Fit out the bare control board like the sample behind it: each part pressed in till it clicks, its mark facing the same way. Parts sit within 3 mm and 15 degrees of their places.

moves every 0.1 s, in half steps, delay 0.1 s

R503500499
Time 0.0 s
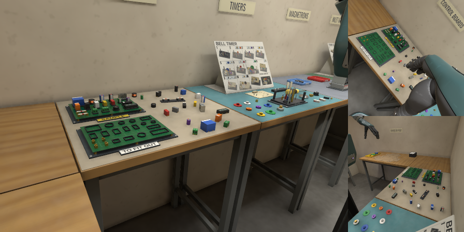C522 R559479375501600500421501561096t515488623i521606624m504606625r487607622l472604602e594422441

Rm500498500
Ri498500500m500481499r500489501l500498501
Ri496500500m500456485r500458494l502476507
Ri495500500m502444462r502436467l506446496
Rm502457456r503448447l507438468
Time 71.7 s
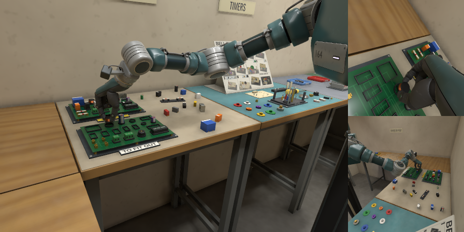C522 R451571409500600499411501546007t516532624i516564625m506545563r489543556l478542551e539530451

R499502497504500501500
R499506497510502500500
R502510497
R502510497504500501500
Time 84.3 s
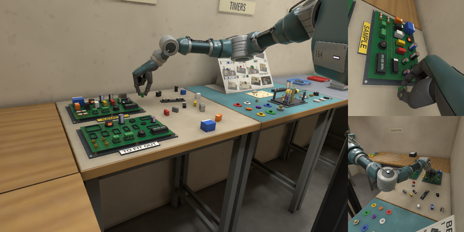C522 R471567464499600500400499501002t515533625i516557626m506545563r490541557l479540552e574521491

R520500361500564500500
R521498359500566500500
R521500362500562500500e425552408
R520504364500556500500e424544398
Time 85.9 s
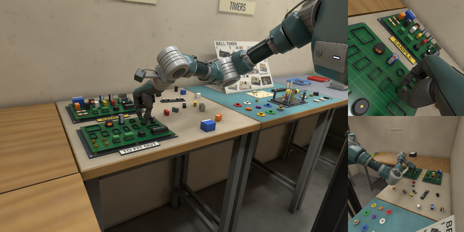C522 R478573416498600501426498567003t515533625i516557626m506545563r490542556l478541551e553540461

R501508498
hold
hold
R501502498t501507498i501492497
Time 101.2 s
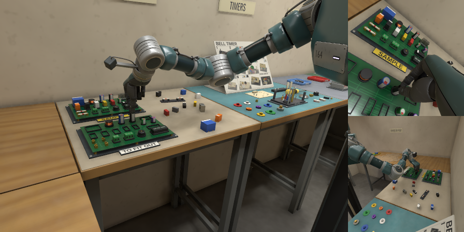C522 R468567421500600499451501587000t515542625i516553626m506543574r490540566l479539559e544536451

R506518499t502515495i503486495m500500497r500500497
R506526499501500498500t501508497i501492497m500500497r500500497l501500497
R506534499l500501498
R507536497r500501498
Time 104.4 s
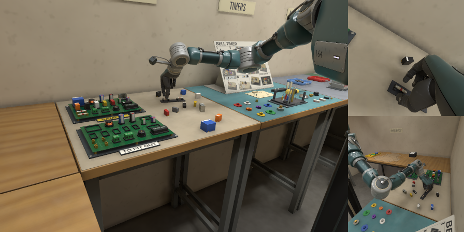C522 R494575490500600499466501594014t515526624i515567626m506543575r490540566l478540559e584530490

R502520497t500505500i500495500
Rt500504500i500494500
R503500499t500504500i500495500
Rt500504500i501494500
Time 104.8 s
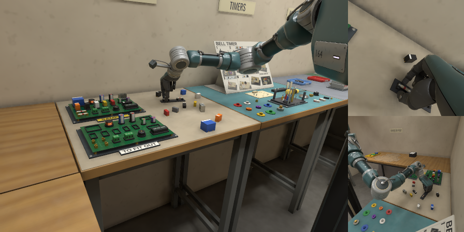C522 R494578490500600499466501594004t515532624i516560626m506543575r490540566l478540559e584531490

Rt500504500i501494500
Rt500504500i501494500
Rt500504500i501494499
Rt500502500i500496499
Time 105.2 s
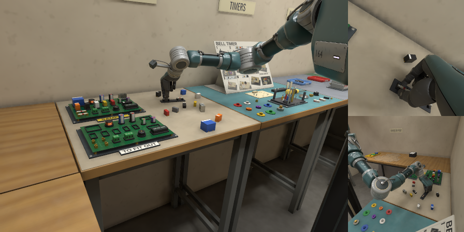C522 R494578490500600499466501594000t515536625i516555626m506543575r490540566l478540559e584531490

Rt500506498i501493497m500500498r500500498l501500499
Rt500508497i501492497m500500497r500500497l501500497
Rt501510497i502491497m500500497
Rm500500497r500500497
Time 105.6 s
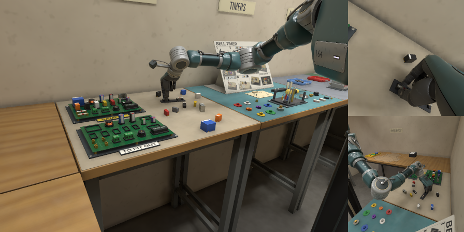C522 R494578490500600499466501594000t515537624i516554626m506543572r490540564l479540557e584531490

Rm500500497r500500497l500500498
Rt501508498m500500497l500500498
Rm500500497r500500497l500500498
R498488489m500500497l500501498
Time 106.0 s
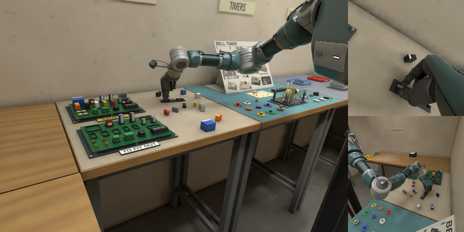C522 R494578490500600499466501594000t515537625i517554626m506543569r490540561l479540555e584531490

R494468474
R483448443m500500497r500501499l500501498
R470434405
R460444378500498500500e421514453
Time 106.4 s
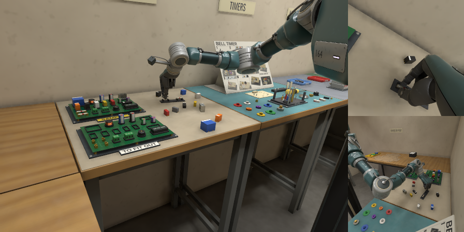C522 R492571483500600499466501594000t515537625i517554626m506544566r491540559l478541553e577532486

R455468368500496500500m500501499r499501499e415518440
R455490368500496500500e419520430
R456500369500494500500e424520424
R456500369500494500500e426514420
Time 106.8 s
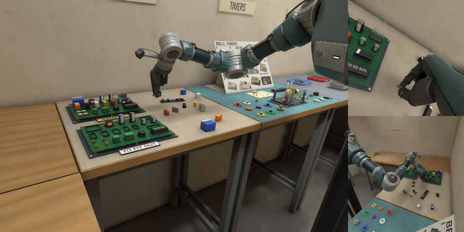C522 R482565456500600500464500593000t515537625i517554626m506544564r490541558l478541552e561535473

R456500369500492500500
R455498368500492500500
R455498368500492500500
R455500368499492502500
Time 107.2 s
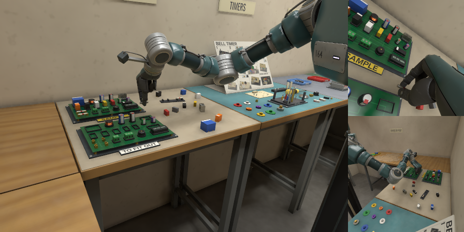C522 R473565430500600500459500591000t515537625i517554626m506544564r490541558l478541552e547537454

R456500369499492502500e444484401
R456500369500494500500t502509497r500501499e447476396
R456498369500494500500e451470387
R455508368e459464383
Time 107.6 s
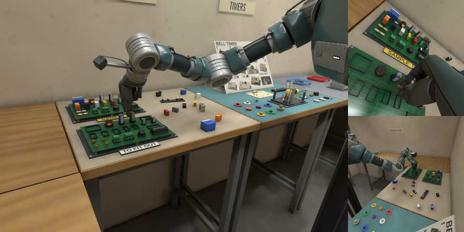C522 R464565404500600500455500589000t515537625i517554626m506544564r490542558l478541552e536533433

R456522369499496502500e460446388
R464532389e467442403
R476534425e481454429
R489526463e489474456
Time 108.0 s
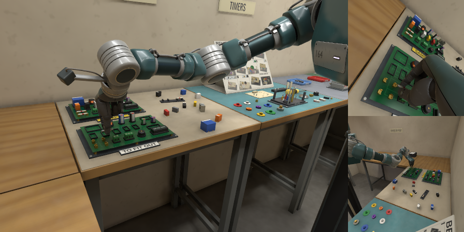C522 R456570379500600500452500588000t516537625i517554626m506544564r490542557l478541552e530523413

R496512488
R501502498
hold
hold
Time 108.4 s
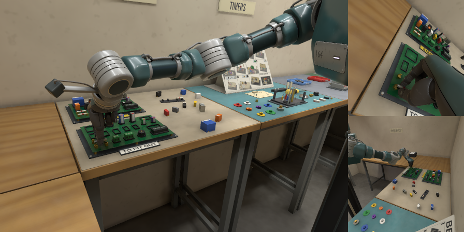C522 R455572376500600500453500588000t516537625i517554626m506544564r490542557l478541552e529522411

hold
hold
hold
R502498501
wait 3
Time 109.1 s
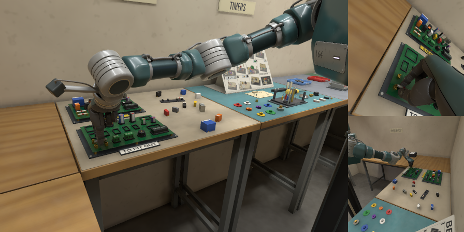C522 R455572377500600499453500588000t516537625i517554626m506544564r490542557l478541552e529522411

R504502498505496503500
R504506498510494507500e500498500
R504508498508494506500
R502504501
Re494490501
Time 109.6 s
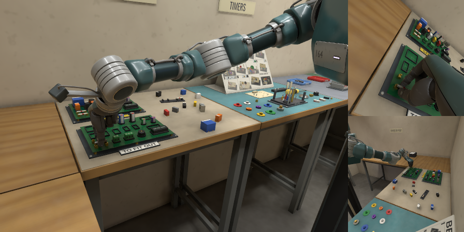C522 R455573377497600504450495586000t516537625i517554626m506544564r490542557l478541552e529522412

hold
hold
hold
R503500499
hold
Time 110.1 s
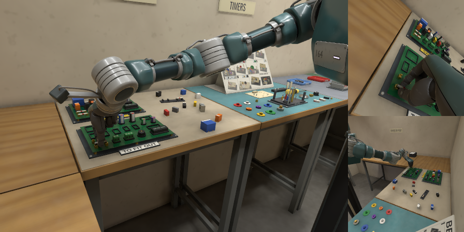C522 R455574377497600504450495586000t516537625i517554626m506544564r490542557l478541552e529521412

R503500499
R503500499e494490498
hold
hold
hold
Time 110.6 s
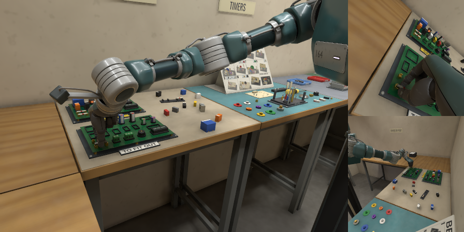C522 R455574377497600504450495586000t516537625i517554626m506544564r490542557l478541552e528520413

hold
R503500499t501504499i500496499
Rt500499500i500499500e497492498
R503502499i500501500
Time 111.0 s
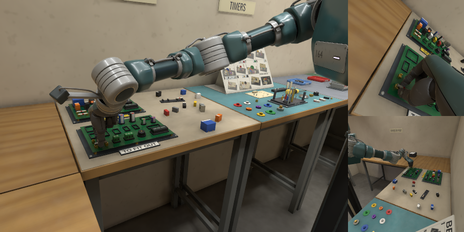C522 R455574377497600504450495586000t516537625i517555626m506544564r490542557l478541552e528519413

Rt500498500i500501500
Rt500498500i500502500
R503498499t500497500i500503500
R503488499495500497500t500496500i499506500m500500502r500499502l500499502
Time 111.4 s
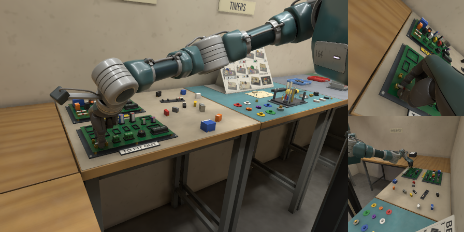C522 R455574377497600504450495586001t516534625i517556626m506545564r490542557l478541552e528519413

R501478498492500494500t500498500i499505499m500501504r500499504l500499504e493484507
R501480498493500495500t500500499i499503499m500500505l500499503e492482504
R501490498497500498500t499501500m500500504
Rm500498505r500500502l500500502
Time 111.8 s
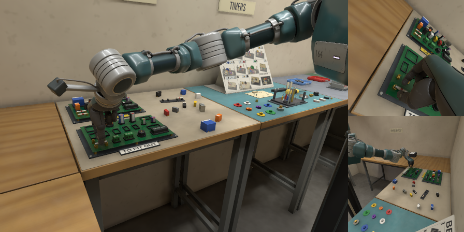C522 R455571377500600500450500586005t516533624i516560625m506545569r490541561l478540555e527516415

Rr500500502
Rm500499504r500500502
R503498499500496500500t500495500i499506500r500500502l501500502
R503498499500486500500t500489500i499511500r500500502e496494517
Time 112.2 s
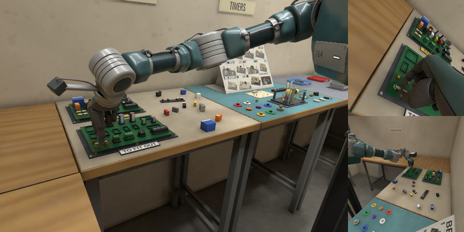C522 R455571377500600500449500586005t515532625i516562625m506543574r490541563l478540557e527516415

R503498499500468500500t500487500i499513500r500500502
R502496501498444499500l500500501
R503496499497426498500r500499501
R503498499498418496500r500499501e506496584
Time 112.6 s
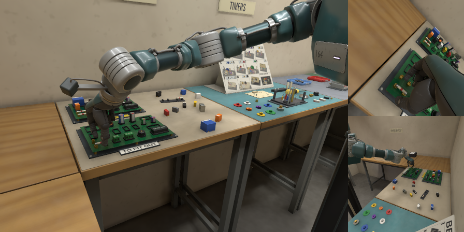C522 R455571377501600499423501564024t515520625i515574625m506543574r490541565l478540559e527516427

R501500498498416496500l501499501
R501498498498416496500
R502498497498414496500
R502498497499414497500e509488550
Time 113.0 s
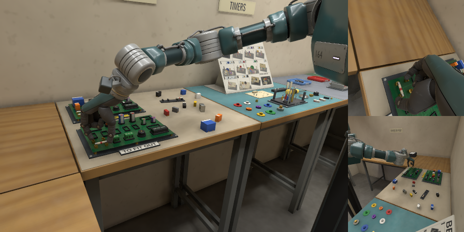C522 R455571376504600500401505510025t515519625i515575625m506543574r490540566l479539560e529515441

R501498496499416497500
R501498496501418496500
R501498498499432497500
R501498498500454500500
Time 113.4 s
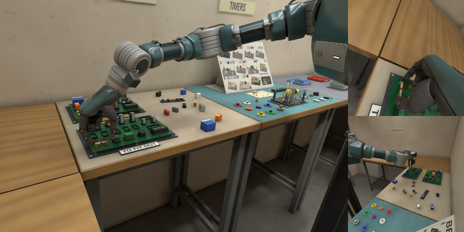C522 R455571376506600503410507456025t515519625i515575625m506543574r490540566l479539560e530513447

R501500498500476500500
hold
hold
R504498498500500500500
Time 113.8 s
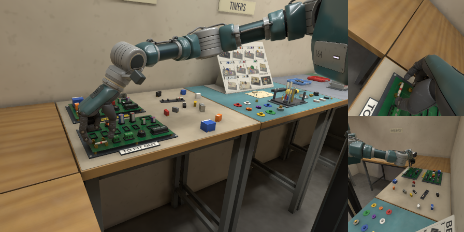C522 R455571376506600503416507447025t515519625i515575625m506543574r490540566l479539560e530513448

hold
R503500499
R501508498
R503516499
R504518498
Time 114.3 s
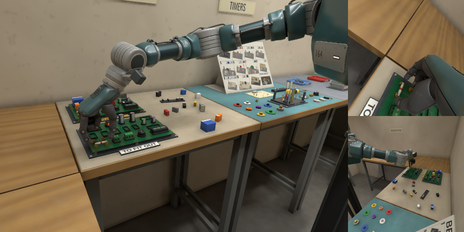C522 R455572376506600503416506447025t515519625i515575625m506543574r490540566l479539560e531514448

R503512499
R502506497
hold
hold
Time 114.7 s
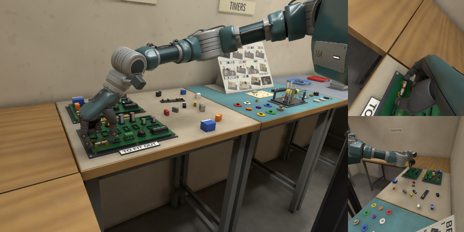C522 R455574376506600503416507447025t515519625i515575625m506543574r490540566l479539560e531514447

hold
Rt500504500i500497500
Rt500506500i500495500
Ri500495500
Rt500505500i500495500
Rt500500499i500498500
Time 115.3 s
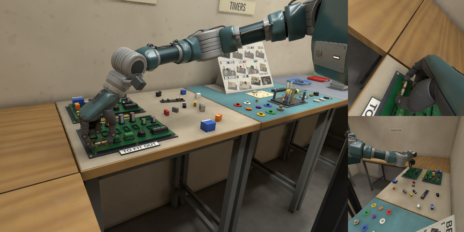C522 R455574376506600503416507447019t515523625i515571626m506543574r490540566l479539560e531514447

Rt501508498i501493498m500500499r500500499l500500499
Rt501516496i502485496m500500497r500500497l500500497
Rt502522494i503480494l501500497
R503500499t501517496i502483496m500500497r500500497
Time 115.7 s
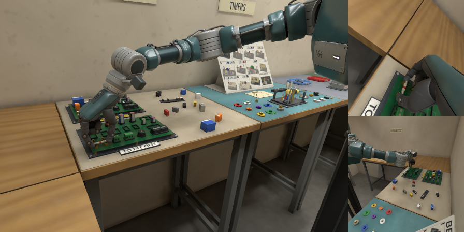C522 R455574376506600503416506447014t515527624i515568625m506543572r490540564l479539558e531514447

Rt501518495i502482495m500500497r500500497l501501497
Rt502518495i502481495m500500497
Rm500500497r500500497
Rm500500497r500500497l500500498
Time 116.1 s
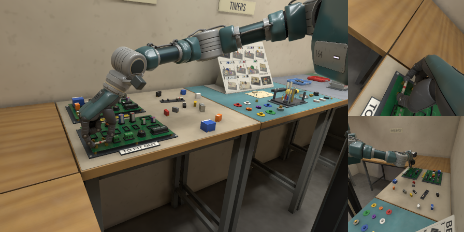C522 R455574376506600503416506447014t515527624i515568625m506543568r490540561l479540555e531514447

hold
Ri503481494m500500497r500501497l500500498
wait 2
Rt501509498i502490498
Rt500501500i499500500m500500501r500499501l500500501
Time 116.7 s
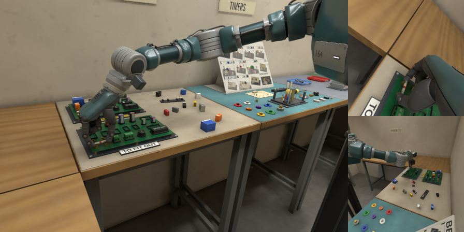C522 R455574376506600503416506447014t515527624i515568625m507543564r490541557l479540552e531514447

Rt500499500i500501500
Rt500498500i500501500
Rt500498500i500501500
Rt500497500i500502500
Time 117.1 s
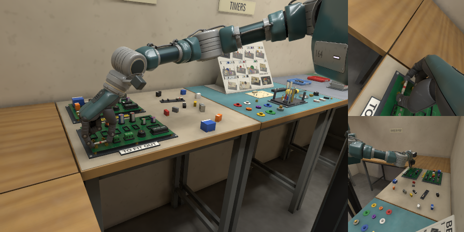C522 R455574376506600503416507447017t515525624i515571625m506543565r490540558l479540553e531514447

Rt500493500i500505500m500500504r500500502l500500502
Rt500493500i500505500m500500506l500499504
Rt500495500i500503500m500500506r500501505
Rt500498500m500500505l501500504
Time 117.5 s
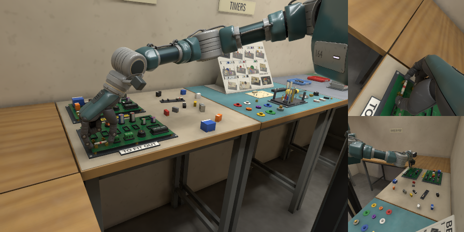C522 R455574376506600503416507447025t515520624i515576625m506543570r490539560l478539556e531514447

Rt500498500i500499500r500500502l501500502
Rr500500502l501500502
R501494498t500497501r500500502l500500501
R501488498m500501501l500500501
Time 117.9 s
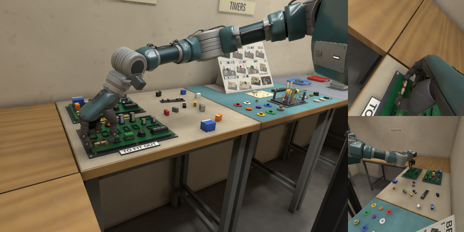C522 R455574376506600503416507447025t515519624i515575625m506543573r491540564l479539559e531514447

R502480497r499500502
R504474498
R504476498t500501500r500500501
hold
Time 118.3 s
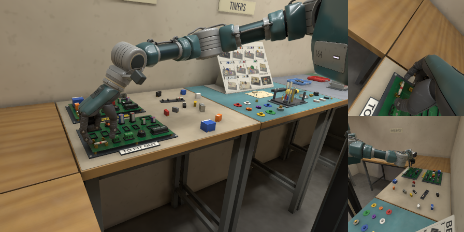C522 R455570376506600503416507447028t515517625i515575625m507544574r490540566l479539559e530513448

hold
hold
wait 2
R501498498500508500500t500507500i500494500e495494497
R501498498500520500500t500512500i500489500e497492498
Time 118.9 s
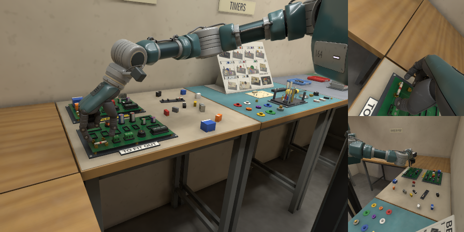C522 R455569376506600503415507447027t515518625i515575625m507544574r490540566l479539559e530512448

R501498498499544502500t500513500i500488500
R502500497499566502500t500503499i500497499
R502500497501580503500t501509498i502491498m500500498r500500498l500500499
R501500498502584504500t500504500i500496500m499500500r499500500l500501500
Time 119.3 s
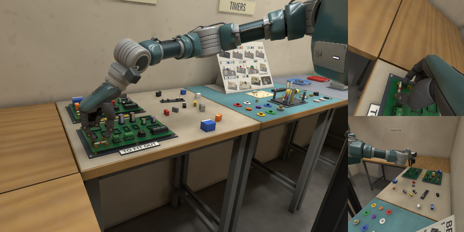C522 R455569376506600500403506478010t515529624i515565625m507544574r490540566l479539559e529513445

R501498498501586506500t500506499i500494499m500499499r500500499e487506448
R503500499501586506500t500510497i501490497m500500497r500501498l500501498
R501498498502586504500t500501500i500499500m500500501r500500501l500499500
R501500498503584502500t501506499i501495499m500500499r500500499l500499499
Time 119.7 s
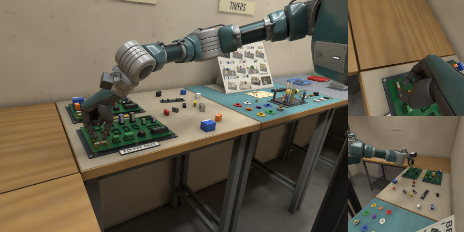C522 R455569376503600498407503537000t515538623i517555623m506544572r490541564l478540558e527514434

R501500498503584502500t500494502i499506502m500500503r500500502l501499502e490498408
R504502498503578502500m500500501r500500501e489480413
R503502499503558502500
R503504499502536501500
